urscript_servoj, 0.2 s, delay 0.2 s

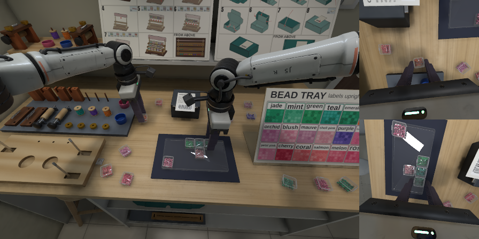R joints 108 22 -121 95 -74 66 156, 468 -104 38, 0 -1 -100, 100 -3 0, 43. L joints 92 22 -104 57 103 -77 -53, 600 162 33, 0 -8 -100, -100 -5 0, 38. Torso joints 272. Base. Camera 151 1 482, 69 1 -72, 1 -100 0
servoj([1.8806, 0.3880, -2.1139, 1.6511, -1.2925, 1.1502, 2.7194]) # right
rq_move(170) # right
servoj([1.6024, 0.3754, -1.8139, 1.0031, 1.7916, -1.3434, -0.9204]) # left
rq_move(180) # left
set_torso([0.272])
set_base([0.000, 0.000, 0.0000])

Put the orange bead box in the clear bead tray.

servoj([1.9165, 0.3983, -2.0864, 1.5409, -1.2873, 1.2860, 2.3111]) # right
rq_move(154) # right
servoj([1.7318, 0.3636, -1.8195, 1.1275, 1.8516, -1.4050, -0.7990]) # left
rq_move(192) # left
set_base([0.000, 0.000, -0.0002])
